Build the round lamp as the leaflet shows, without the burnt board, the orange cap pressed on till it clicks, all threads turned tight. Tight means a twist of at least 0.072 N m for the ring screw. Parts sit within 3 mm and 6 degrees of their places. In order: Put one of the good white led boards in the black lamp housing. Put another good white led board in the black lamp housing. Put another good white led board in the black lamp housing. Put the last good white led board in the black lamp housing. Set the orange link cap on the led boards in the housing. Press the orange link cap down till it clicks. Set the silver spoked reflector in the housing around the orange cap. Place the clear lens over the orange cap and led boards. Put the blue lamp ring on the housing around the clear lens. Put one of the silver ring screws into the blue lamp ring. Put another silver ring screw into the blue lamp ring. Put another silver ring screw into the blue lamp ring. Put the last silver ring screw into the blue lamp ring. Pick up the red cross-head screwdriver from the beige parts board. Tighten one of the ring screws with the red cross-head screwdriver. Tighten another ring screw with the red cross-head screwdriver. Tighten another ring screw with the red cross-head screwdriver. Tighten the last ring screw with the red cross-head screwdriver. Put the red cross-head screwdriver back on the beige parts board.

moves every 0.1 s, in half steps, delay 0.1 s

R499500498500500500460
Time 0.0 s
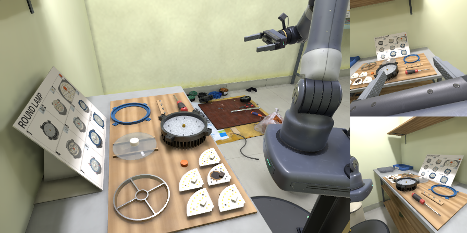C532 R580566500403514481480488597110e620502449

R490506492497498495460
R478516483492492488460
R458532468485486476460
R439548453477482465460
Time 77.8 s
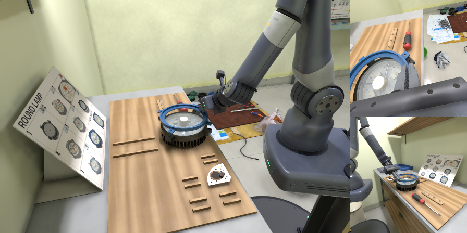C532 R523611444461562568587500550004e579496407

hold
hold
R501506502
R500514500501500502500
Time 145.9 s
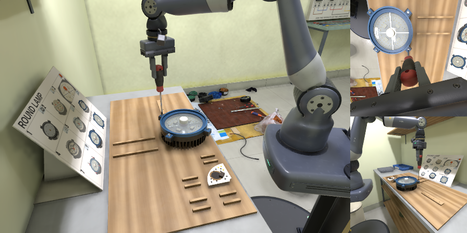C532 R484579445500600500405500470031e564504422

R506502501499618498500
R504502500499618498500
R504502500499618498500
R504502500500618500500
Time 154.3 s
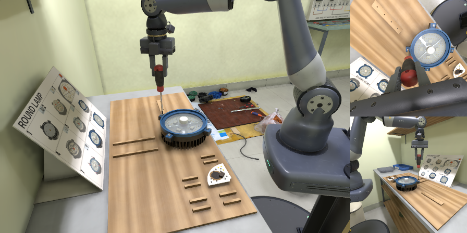C532 R484578444500600500600500491031e565503421

R503508501500496500500
hold
hold
R501502502499548498500
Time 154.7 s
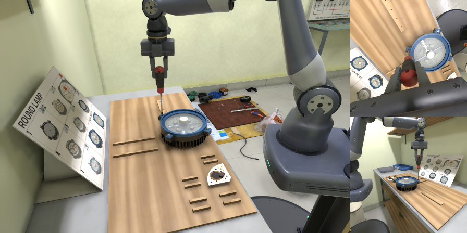C532 R484579444500600500600500496031e565503421

R500502500499596498500
R500502500500616500500
R500502500500616500500
R499502503499616498500
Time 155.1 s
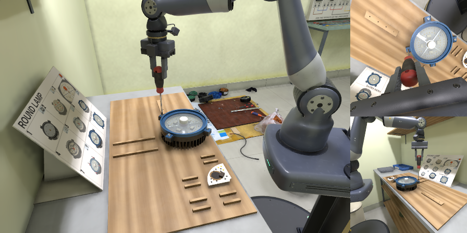C532 R484579444500600500576500435031e565504422

R499502503499616498500
R501502502499618498500
R502502503500616500500
R502502503499616498500
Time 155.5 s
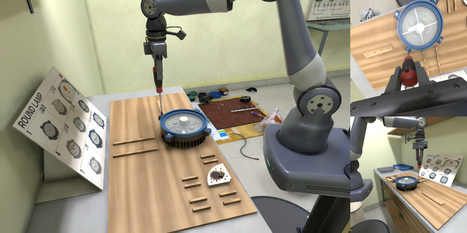C532 R483579445500600500501500400031e564504422

R502502503499616498500
R504502502499616498500
R504502502500610500500
R504502502499586498500
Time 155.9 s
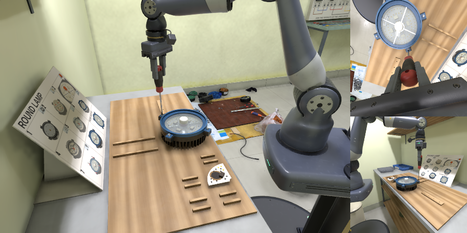C532 R484579445500600500426500433031e564504422

R503502501499556498500
R503502501500542500500
R503502501500540500500
R503502501499540498500
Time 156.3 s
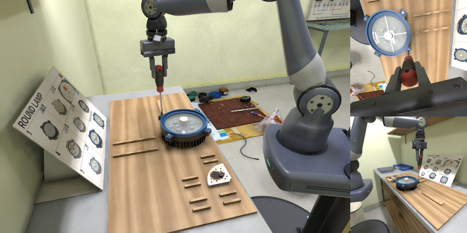C532 R484579445500600500405500469031e564504422

R503502501499540498500
R503502501500538500500
R504502500500538500500
R503502501500538500500
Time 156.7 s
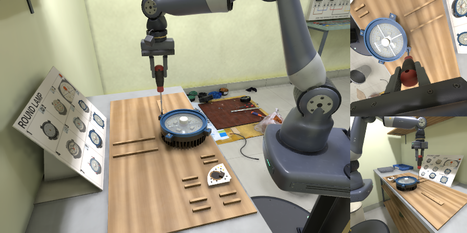C532 R484579445500600500400500497031e564504422

R503502501499538498500
R503502501499538498500
R504502500500544500500
R504502500500570500500
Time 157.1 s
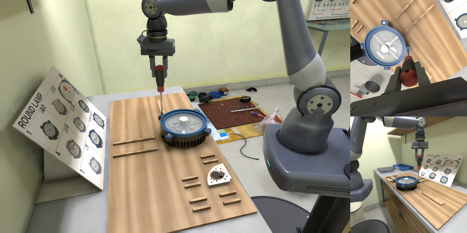C532 R484579445500600500403500526031e565504422

R504502500499598498500
R504502500499612498500
R504502500499616498500
R503502498500616500500
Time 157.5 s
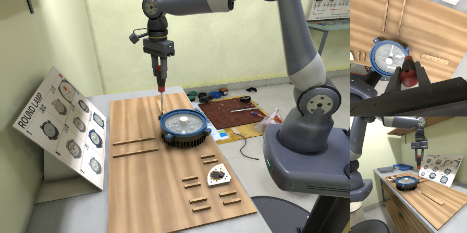C532 R484579445500600500444500583031e565504422

R503502498500608500500
R502496499500562500500
R503490501499504498500
R501488502500446500500
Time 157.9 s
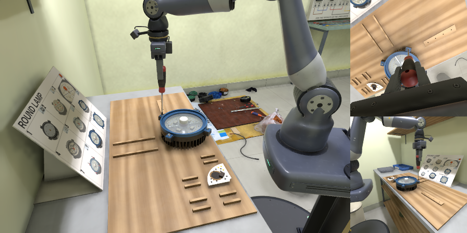C532 R485579445500600500499500600031e565503422

R501494502500404500500
R499496503500386500500
R499498503498382501500
R499498503499384503500
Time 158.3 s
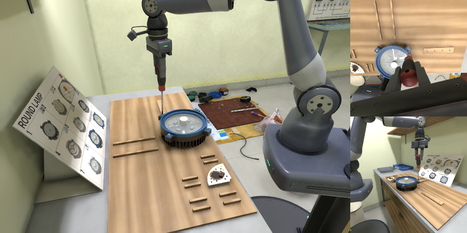C532 R484578445501600500435500576031e565504422

R500498500501388502500
R500498500500414500500
R500498500500444500500
R501500502500458500500
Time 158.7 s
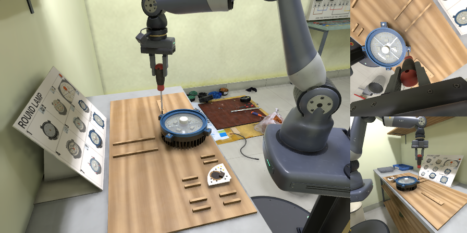C532 R484578445500600500401500514031e564504422

R503498501500462500500
R502498499500462500500
R502498499500462500500
R500500500500460500500
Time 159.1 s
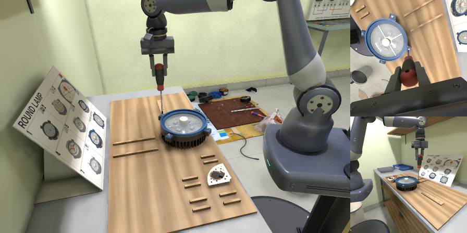C532 R484578445500600500401500485031e564504422

R500498500498462501500
R502498499498462501500
R503498501500462500500
R503498501500462500500
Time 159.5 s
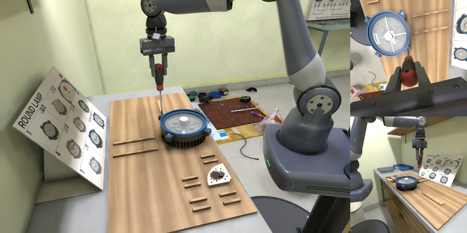C532 R484578445500600499410500457031e564504422

R500498500500456500500
R502498499501428502500
R501500497501400502500
R501498497500386500500
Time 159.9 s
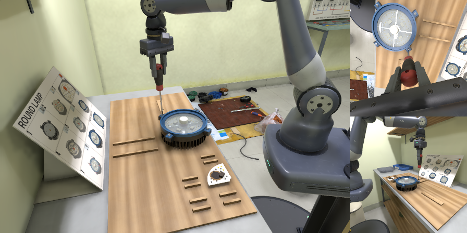C532 R484578445500600500438500422031e564504422

R502500499500390500500
R502506499500432500500
R502510499500476500500
R502508499
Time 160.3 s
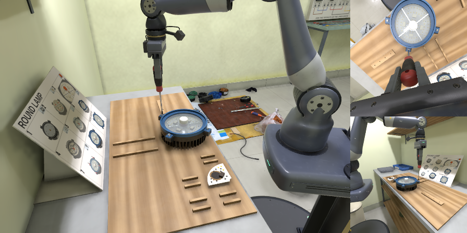C532 R483579445500600500495500400031e564504422

hold
hold
R504502502500544500500
R502502503500588500500
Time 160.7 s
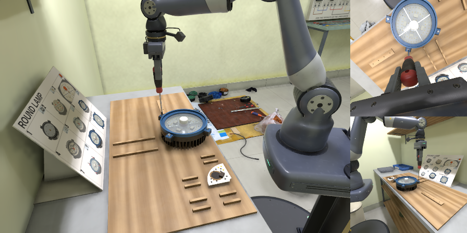C532 R483580445500600500484500401031e564504422

R502502503499604498500
R502502503499608498500
R504502502500608500500
R502498499500464500500
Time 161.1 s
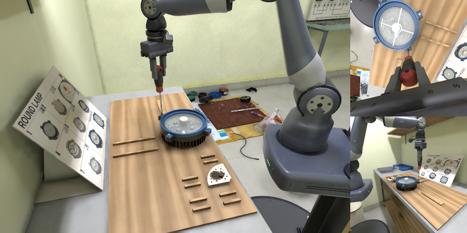C532 R483580445500600500420500440031e564504422

R500498500500420500500
hold
hold
hold
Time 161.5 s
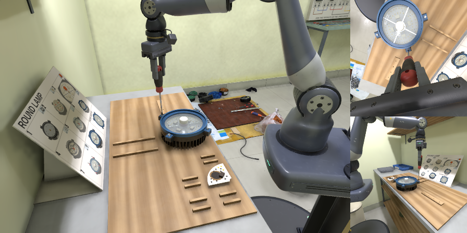C532 R483580445500600500445500416031e564504422

R503500501501532502500
R504502500501560502500
R503502501500544500500
R501502502500516500500
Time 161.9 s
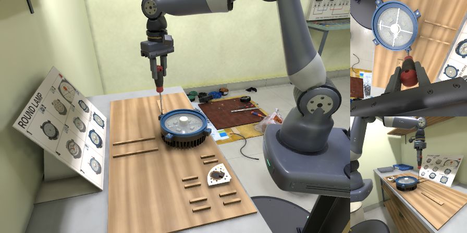C532 R484580445500600500425500434031e564504422

hold
R502502499500502500500
hold
R502502499500500500500
R503502501500494500500
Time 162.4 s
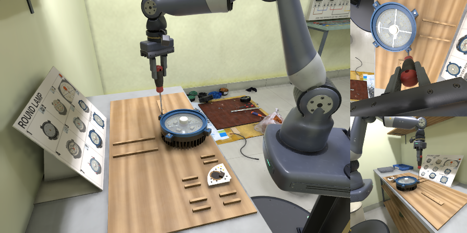C532 R483580445500600500424500436031e564504422

R503500501500486500500
R501494502
R502484499500494500500
R503472498500494500500
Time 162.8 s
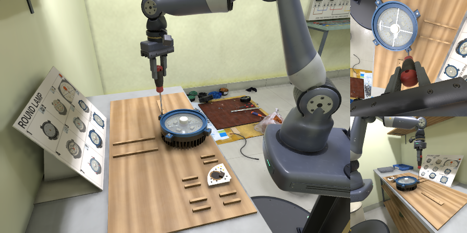C532 R483579445500600500428500431031e564504422

R504464495500484500500
R506466487500458500500
R508472479500434500500
R509480473500422500500
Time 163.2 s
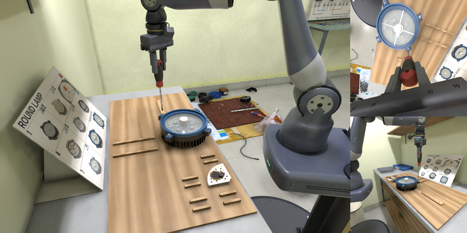C532 R484572443500600500445500417031e566503420

R507490474500420500500
R508496476500420500500
R508496476500420500500
R510498475500420500500
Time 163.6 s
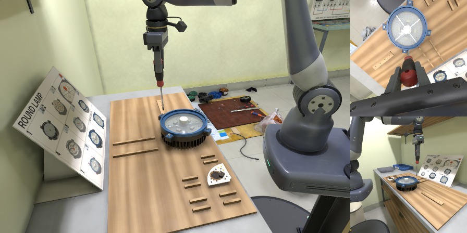C532 R485570437500600500502500400031e568501418

R510500475498422501500
R510500475498420501500
R508500476500420500500
R508502476501422502500
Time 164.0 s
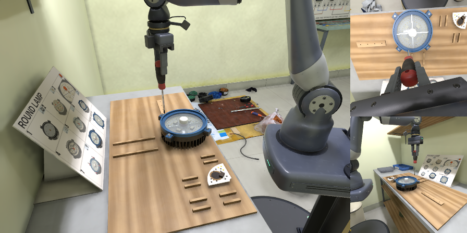C532 R487571432500600500558500418031e570500416

R510502475500420500500
R510502475500420500500
R508502476500418500500
R508502476500420500500
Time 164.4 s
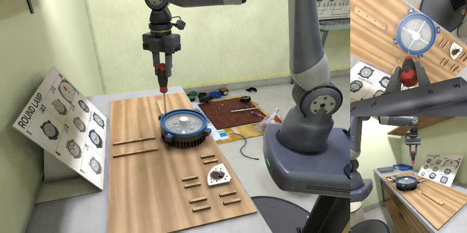C532 R489571426500600500594500466031e572499414

R508502476500422500500
R508502476498420501500
R510502475498420501500
R508502476501422502500
